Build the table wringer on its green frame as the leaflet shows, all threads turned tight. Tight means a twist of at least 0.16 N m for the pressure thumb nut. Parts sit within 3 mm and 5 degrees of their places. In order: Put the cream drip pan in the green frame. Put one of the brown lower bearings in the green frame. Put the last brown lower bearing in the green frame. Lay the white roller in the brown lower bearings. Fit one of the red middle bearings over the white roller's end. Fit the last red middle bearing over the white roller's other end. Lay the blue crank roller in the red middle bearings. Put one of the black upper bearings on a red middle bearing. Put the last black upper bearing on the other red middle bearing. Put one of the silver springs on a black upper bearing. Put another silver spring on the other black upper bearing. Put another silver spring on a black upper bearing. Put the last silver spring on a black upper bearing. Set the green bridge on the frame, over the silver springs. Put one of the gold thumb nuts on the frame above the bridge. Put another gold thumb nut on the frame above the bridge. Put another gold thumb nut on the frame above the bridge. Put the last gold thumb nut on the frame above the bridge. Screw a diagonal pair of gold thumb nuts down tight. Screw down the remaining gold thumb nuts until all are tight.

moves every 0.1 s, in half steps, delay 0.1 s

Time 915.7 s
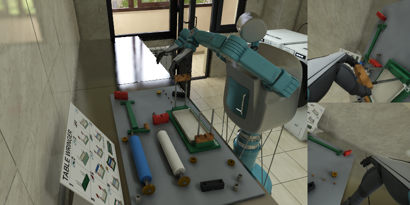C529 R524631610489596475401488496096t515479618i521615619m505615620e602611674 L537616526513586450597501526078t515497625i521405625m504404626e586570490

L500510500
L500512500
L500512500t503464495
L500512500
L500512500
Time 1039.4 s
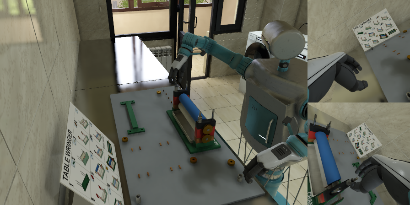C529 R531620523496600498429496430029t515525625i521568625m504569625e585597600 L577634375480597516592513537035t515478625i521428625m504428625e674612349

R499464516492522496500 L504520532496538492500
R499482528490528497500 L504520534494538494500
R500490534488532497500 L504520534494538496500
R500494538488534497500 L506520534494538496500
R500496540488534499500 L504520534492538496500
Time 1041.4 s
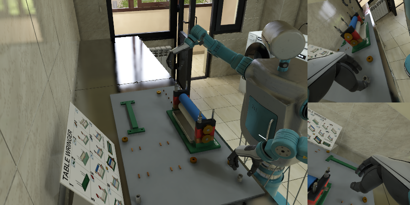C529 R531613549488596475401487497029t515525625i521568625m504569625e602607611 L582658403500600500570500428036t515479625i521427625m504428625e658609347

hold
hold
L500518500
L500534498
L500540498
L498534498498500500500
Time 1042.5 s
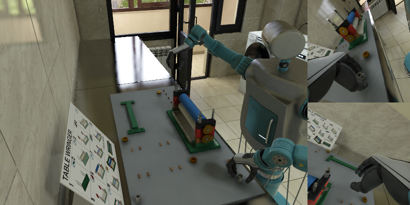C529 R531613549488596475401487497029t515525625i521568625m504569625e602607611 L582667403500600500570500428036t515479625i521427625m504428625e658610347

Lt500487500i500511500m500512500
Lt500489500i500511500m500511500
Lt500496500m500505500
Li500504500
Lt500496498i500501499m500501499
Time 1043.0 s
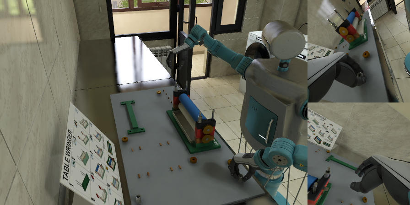C529 R531613549488596475401487497029t515525625i521568625m504569625e602607611 L582667403500600500570500428012t515467625i521439625m504440626e658610347

Lt501491497i499502499m500503499
hold
Li499504499
Lt500494499i500504499
hold
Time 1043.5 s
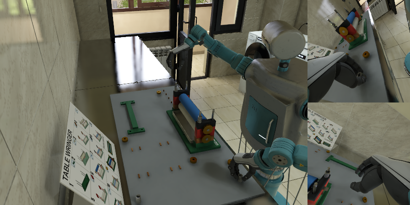C529 R531613549488596475401487497029t515525625i521568625m504569625e602607611 L582667403500600500570500428011t516465624i521439625m504440626e658610347

Lt500494498
L500496502
L498478504
L496456508500498500500
L489436525500490500500
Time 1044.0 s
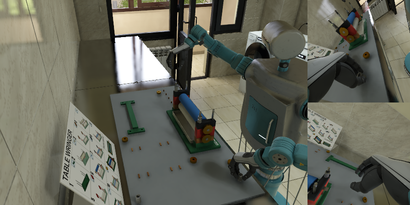C529 R531613549488596475401487497029t515525625i521568625m504569625e602607611 L582665403500600500570500428011t515465624i521439625m504440626e657610347

L482424545500482500500
L477422561500478500500
Re500500500 L473426569500476500500e429448514
L472428574502476500500t500493498i500505498m501504498e421438522
L470430576502476500500t500491498e418432532
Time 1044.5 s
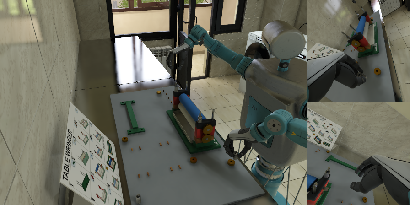C529 R531613549488596475401487497029t515525625i521568625m504569625e602607611 L577646416500600499580500440011t515465624i521439625m504440626e646601348

L468432580502476500500m500505498
L468432580500474500500
L470432578500474500500t501492497i499503499m500504498
L472432578502476502500t501491497i499504499
L472436574502478502500e450432571
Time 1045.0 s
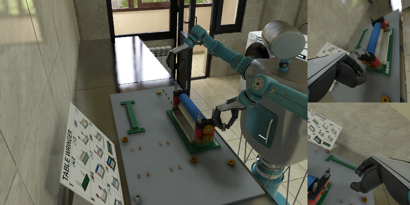C529 R531613549488596475401487497029t515525625i521568625m504569625e602607611 L569628436501600499592499460010t515465624i521440625m504440625e624583361

L475444565500480500500
L480458549500488500500
L488470533
L493484516t500495498i500503499
hold
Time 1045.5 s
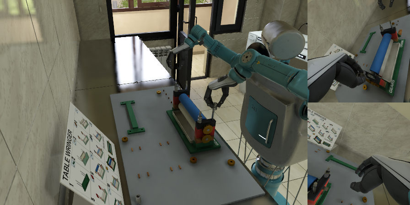C529 R531613549488596475401487497029t515525625i521568625m504569625e602607611 L563614451500600500596500473010t515465624i521440625m504440625e614570376

hold
Lm500503499
hold
hold
hold
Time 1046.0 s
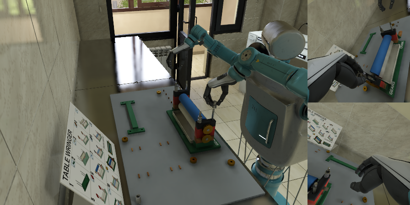C529 R531613549488596475401487497029t515525625i521568625m504569625e602607611 L563614452500600500596500472011t515466624i521440625m504440625e613570377

L500502502500498502500
L502504506500498504500
L504506508498500504500
L505506510498500504500
L505506510500500504500
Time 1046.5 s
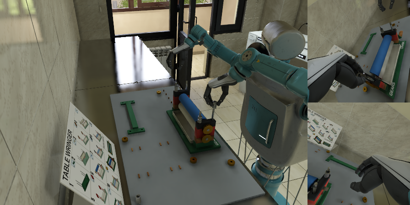C529 R531613549488596475401487497029t515525625i521568625m504569625e602607611 L563615453498600500596502473010t515466624i521440625m504440625e613569377

L502506506500500504500
L500510502
L500512500
L500512500
L500512500
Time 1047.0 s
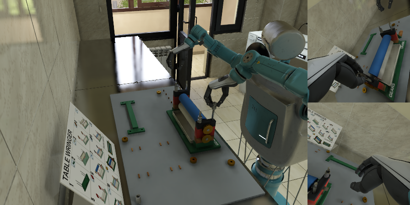C529 R531613549488596475401487497029t515525625i521568625m504569625e602607611 L564617455495600500596504473010t515466624i521440625m504440625e613569378

L500512500
L500512500
L500512500
L500512500
L500512500
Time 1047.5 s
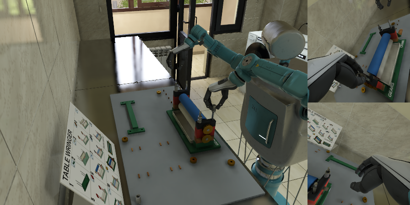C529 R531613549488596475401487497029t515525625i521568625m504569625e602607611 L564620455495600500596504473010t515466624i521440625m504440625e612570378

L500510500
L500510500
L500512500
L500512500
L500512500
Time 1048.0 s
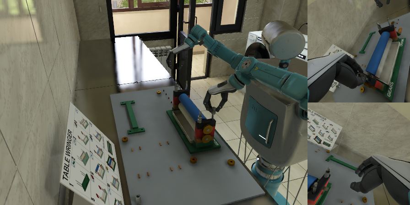C529 R531613549488596475401487497029t515525625i521568625m504569625e602607611 L564623455495600500596504473010t515466624i521440625m504440625e611572377

L500512500e500498500
L500512500
L500510500
L500512500
L500512500
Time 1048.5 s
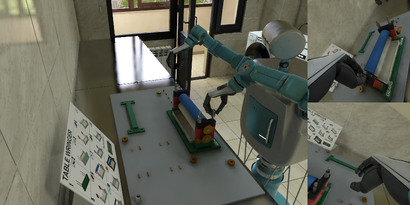C529 R531613549488596475401487497029t515525625i521568625m504569625e602607611 L564626455496600500596504473010t515466624i521440625m504440625e610572377

L500512500
L500512500
L500512500
L500512500
L502510500
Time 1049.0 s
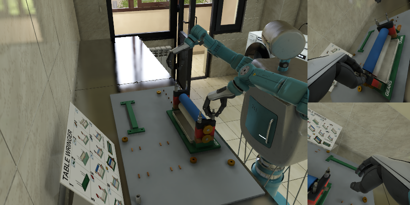C529 R531613549488596475401487497029t515525625i521568625m504569625e602607611 L564629454495600500596504473010t515466624i521440625m504440625e609573377

L500506500
L500504500t501495499m501504498
hold
hold
hold
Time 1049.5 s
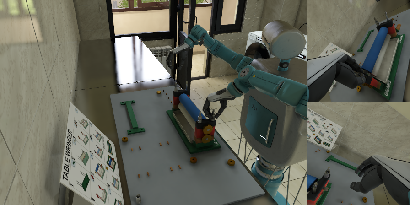C529 R531613549488596475401487497029t515525625i521568625m504569625e602607611 L564631455495600500596504473010t515466624i521440625m504441625e609574377

Lt500498500i500501500m500502500
Lt499500500i500499500m500499500
Lt500501500m500499500
Lt500502500i500498500m500498500
Lt500503500i500497500m500498500
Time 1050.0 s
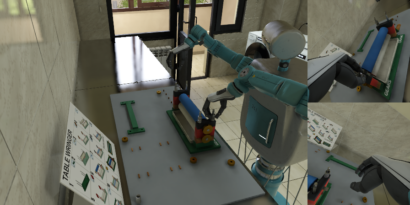C529 R531613549488596475401487497029t515525625i521568625m504569625e602607611 L564631454496600500596504473013t515467624i521439625m504439625e609574377

Lt500504500i500496500m500496500
Lt500506500i500495500m500493500
Lt500505500
Lt500504500i500497501
hold
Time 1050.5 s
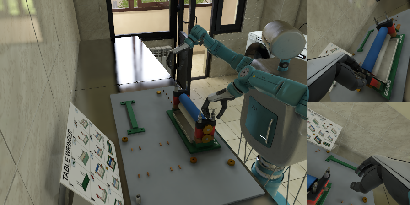C529 R531613549488596475401487497029t515525625i521568625m504569625e602607611 L564631455496600500596504473026t515473624i521433625m504432625e609574377

hold
L500478500
L500458494
L493452476
L486460455
L474476429504492500500e540514456
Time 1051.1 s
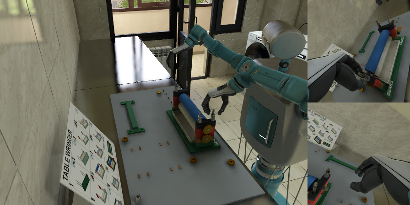C529 R531613549488596475401487497029t515525625i521568625m504569625e602607611 L563624453495600500596504473028t515475624i521432626m504431625e612573376

L467492412506484502500e546522450
L465500402508478502500
L465502398508476502500
L469502397508474502500
L477502397508474504500
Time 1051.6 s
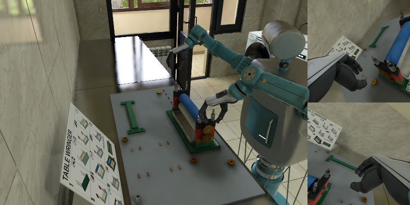C529 R531613549488596475401487497029t515525625i521568625m504569625e602607611 L555621430494600505599506487028t515475624i521432626m504431625e623580363

L489502394508476504500
L503502394508476504500e564534463
L519502395508476504500e572534466
L533502400508474506500e579538470
L547502405508474506500e585544474
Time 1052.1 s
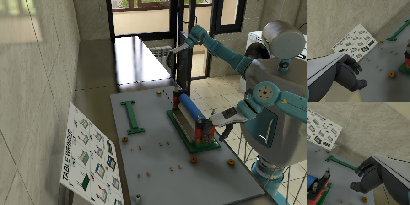C529 R531613549488596475401487497029t515525625i521568625m504569625e602607611 L553622402490599512599509511028t515475624i521432626m504431625e638589353

L558502411508476506500
L564504417506476506500
L566510421506476504500
L562518427506476504500
L555526437506480504500
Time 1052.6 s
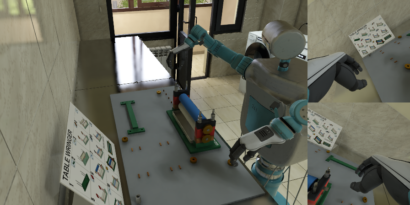C529 R531613549488596475401487497029t515525625i521568625m504569625e602607611 L568623379481597516593513534028t515475624i521432626m504431625e662603348

L534532460502488502500
L515532481
L504522494500500500500
hold
hold
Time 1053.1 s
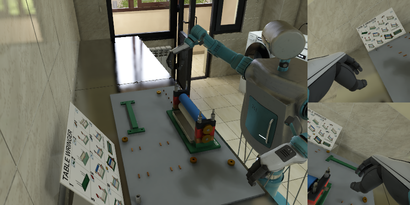C529 R531613549488596475401487497029t515525625i521568625m504569625e602607611 L576630369477596516589514543028t515475624i521432626m504431625e674612349

hold
B500499499
B504492490
B509479473
B515464456
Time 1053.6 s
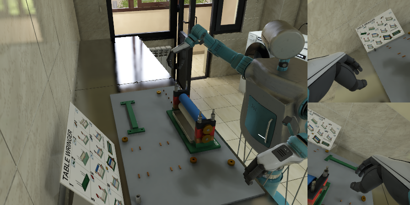C529 R532612553487596476401486499029t515525625i521568625m504569625e602607612 L572630372477596517590514541028t515475624i521432626m504431625e672612350

B518455445
B519452442
B518455445
B515463455
B510476471
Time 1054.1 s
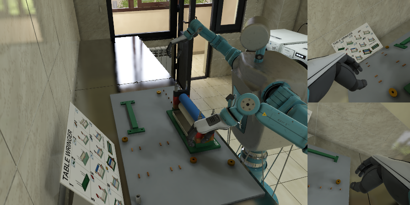C529 R533613601483596478403487519029t515525625i521568625m504569625e615607642 L537630416482596521597514522028t515475624i521432626m504431625e631612371

B503491488
hold
hold
hold
hold
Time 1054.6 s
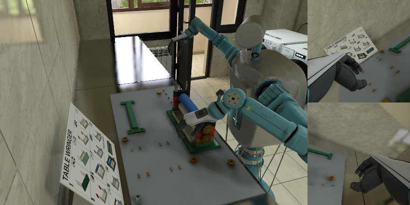C529 R535612608482596479403487522029t515525625i521568625m504569625e619607650 L532630423482596522597514519028t515475624i521432626m504431625e622612379

hold
hold
hold
hold
hold
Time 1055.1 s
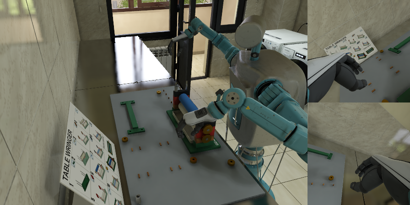C529 R535613608482596479403487522029t515525625i521568625m504569625e619607650 L532630423482596522597514518028t515475624i521432626m504431625e622612379

hold
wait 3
L485506487t500504500i500496500m500497500
L471514473
L454522460496498496500
L441526449492498494500
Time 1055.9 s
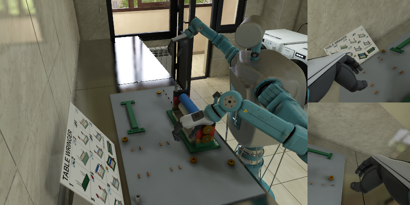C529 R535613608482596479403487522029t515525625i521568625m504569625e619607650 L528632420483596521597513519034t515478624i521428626m504428625e621612379

L431528443490496493500
L427532440490496493500
L427532440490496493500
L427532438490496493500
L427532440490496493500
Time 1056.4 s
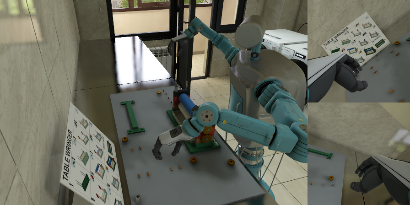C529 R535613608482596479403487522029t515525625i521568625m504569625e619607650 L509640404490599513598507520036t515478624i521428626m504428625e609607380

L427532440490496493500e433480521
L427534440488496493500e427480528
L431538441488496493500e424486534
L437544449490496493500
L450546458492496494500
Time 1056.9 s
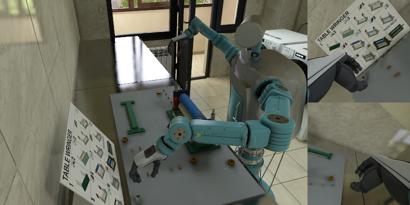C529 R535613609482596479403487522029t515525625i521568625m504569625e619606650 L491650388498600503597501523036t515479624i521428626m504428625e590602387

L469544474494498496500
L485534489
L496520496
hold
hold
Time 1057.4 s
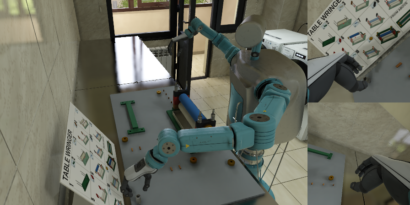C529 R535613608482596479403487522029t515525625i521568625m504569625e620606650 L485658383500600500597500524036t515479624i521428626m504428625e581605392

hold
hold
L502518500
L502534498
L502542498
L500534498
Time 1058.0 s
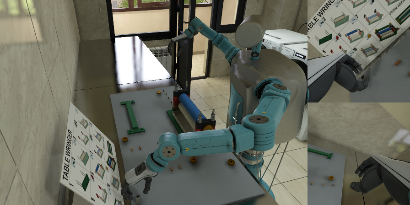C529 R535613608482596479403487522029t515525625i521568625m504569625e620606650 L485663383500600500597500524036t515479624i521428626m504428625e581606392

L500520498
hold
hold
Lt500497500i500504500m500503500
Lt500491500i500510500m500509500
Lt500488500i500514500m500512500
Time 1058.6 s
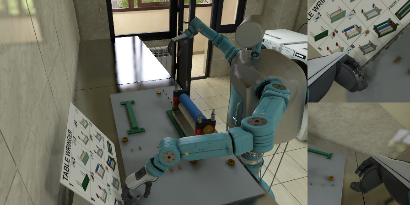C529 R535613608482596479403487522029t515525625i521568625m504569625e620606650 L485667382500600500597500524034t515478624i521428626m504429625e581608392

Lt500489500i500507499m500511499
Lt500497500i500506499m500506499
Lt500499500m500503500
Lt500498499i500504500m500501500
Lt501493498i499505499m500501499
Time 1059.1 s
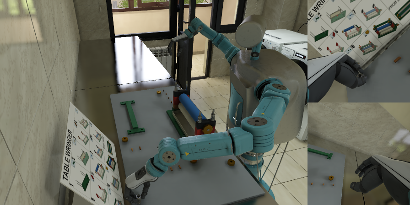C529 R535613608482596479403487522029t515525625i521568625m504569625e620606650 L485666382500600500597500524012t515468625i521441625m504441625e581608392

Lt501491497i499505498
Lt501494498i500503498
Lt501494498i500505498m500503499
hold
hold
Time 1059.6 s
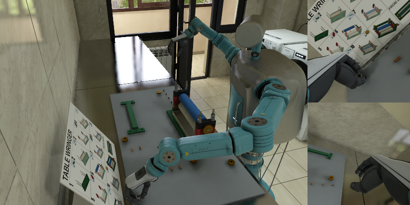C529 R535613608482596479403487522029t515525625i521568625m504569625e620606650 L485666382500600500597500524010t515466624i521442625m504440625e581608392

L502480506
L505458514
L516444535
L525444559e529472485
L534450578e531472484
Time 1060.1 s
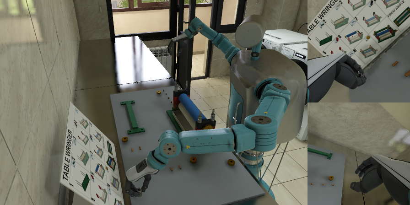C529 R535613608482596479403487522029t515525625i521568625m504569625e620606650 L487659386500600500597500524010t515467624i521442625m504441625e583605391

L537460588t500492499e527480489
L539464594502500500500t501491498i499506498e518484491
L541470594t501490497m501503499e512486497
L541472596i499507498e504488500
L539472596t501491497e494484506
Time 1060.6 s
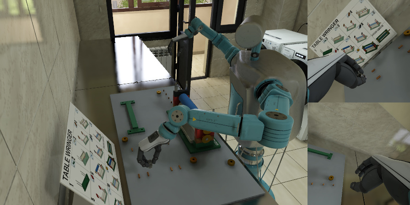C529 R535613608482596479403487522029t515525625i521568625m504569625e619607650 L497648409499600500597501524009t515466624i521442625m504441625e589600388

L539472594i500507498e489480511
L539472594e483476515
L539472594
L539470596
L541472596
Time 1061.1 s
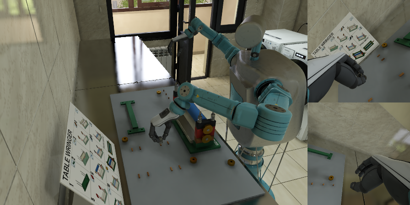C529 R535613608482596479403487522029t515525625i521568625m504569625e619606650 L507641434499600500597501524009t515466624i521443625m505441625e586595391

L541472596e466464536
L539472594e464460542
L539470594e464458546
L539472594e463456556
L541472596
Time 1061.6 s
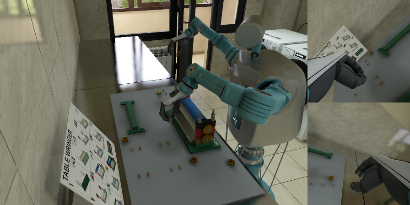C529 R535613608482596479403487522029t515525625i521568625m504569625e619607650 L518633460499600500597501524009t515466624i521443625m505441625e577585400

L541472596
L539472594
L539472594
L539472596e478454583
L539470596
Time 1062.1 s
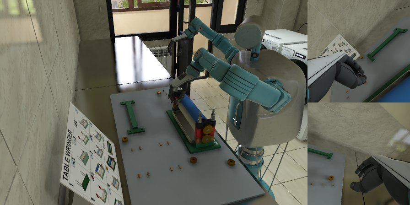C529 R535613608482596479403487522029t515525625i521568625m504569625e619607650 L529626485499600500597501524009t515466624i521443625m505441625e568574419

L541470594
L541472594
L539472594
L537474588
L532476578e512476577
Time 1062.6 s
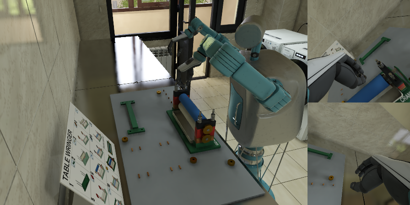C529 R535613608482596479403487522029t515525625i521568625m504569625e619606650 L540618510500600500597500525009t515466624i521443625m505441625e565565443

L525482559
L518488541
L509494522t502493498i499506498
Lt502494498i499505498
Lm500503499
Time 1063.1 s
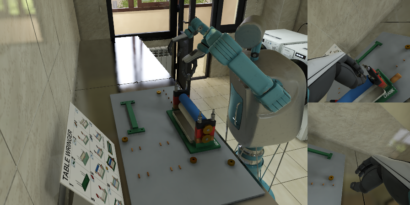C529 R535613609482596479403487522029t515525625i521568625m504569625e619607650 L546614525500600500597500524009t515466624i521443625m505441625e567561458

hold
Li500504499m500502500
hold
hold
L498500502
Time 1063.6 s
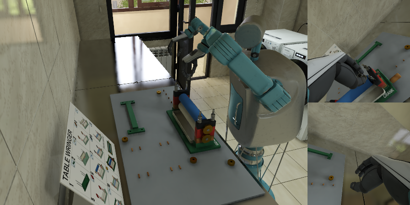C529 R535613608482596479403487522029t515525625i521568625m504569625e619607650 L546614525500600500597500524010t516467624i521442625m504441626e567561458

L496502506498498502500
L497502510t500494499i499505498m500502498
L497502510498500504500
L495502510
L495504510498500504500
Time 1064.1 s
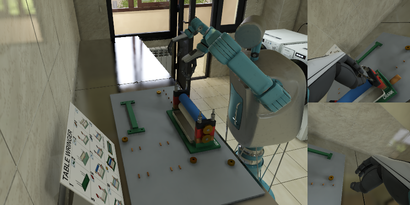C529 R535613609482596479403487522029t515525625i521568625m504569625e619607650 L545614526498600499597502525010t515467624i521443625m504442625e567561460

L496508506498500502500
L500510502
L500512500
L500512500
L500512500
